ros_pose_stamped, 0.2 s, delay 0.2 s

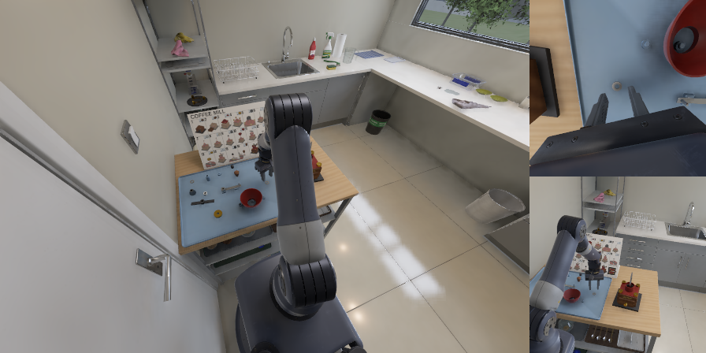R 545 -104 60, -1 -1 -100, -29 96 -1, 38. Base. Camera 13 124 747, 60 -24 -76, -38 -93 0
pose: {position: {x: 0.5455, y: -0.1044, z: 0.0604}, orientation: {x: 0.148, y: -0.989, z: 0.004, w: 0.003}}
gripper: {position: 0.0381}
base: {forward: 0.0000, left: 0.0000, turn_left: 0.000}

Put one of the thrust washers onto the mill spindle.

pose: {position: {x: 0.5462, y: -0.1042, z: 0.0518}, orientation: {x: 0.148, y: -0.989, z: 0.004, w: 0.003}}
gripper: {position: 0.0291}
base: {forward: 0.0000, left: 0.0001, turn_left: 0.000}
